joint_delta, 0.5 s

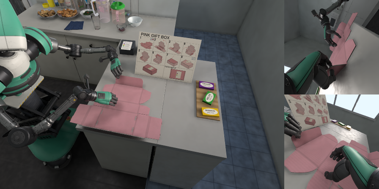R joints 72 27 -56 97 47 -65 49, 610 26 844, -2 37 -93, 97 24 8, 50, tips 15 15 125, 21 79 125, 4 79 125, -12 80 121, -28 82 110. L joints 38 43 -10 93 99 -60 -85, 622 225 842, 58 -32 -75, -8 89 -44, 0, tips 17 -36 107, 19 -52 108, 6 -43 75, -10 -40 66, -21 -39 60. Torso joints 146. Base. Camera 933 -572 1672, -12 63 -76, 98 21 2

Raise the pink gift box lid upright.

R438671576592690535313501t500500500i500500500m500500500r500500500 L498500504501506497497500t501490494i502511493m500500495r500500495l501499495 B500500500
